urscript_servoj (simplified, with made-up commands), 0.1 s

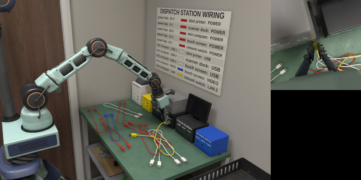R joints -2 53 -14 77 23 33 -21, 721 -75 60, 34 0 -94, -3 -100 -1, 15. Torso joints 342. Base. Camera -63 -1112 730, 45 82 -35, 88 -48 1
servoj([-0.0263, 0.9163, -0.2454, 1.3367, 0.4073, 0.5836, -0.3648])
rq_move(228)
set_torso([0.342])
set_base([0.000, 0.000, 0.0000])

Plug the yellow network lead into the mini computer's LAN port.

servoj([-0.0244, 0.9302, -0.2443, 1.3062, 0.4096, 0.5816, -0.3616])
rq_move(255)
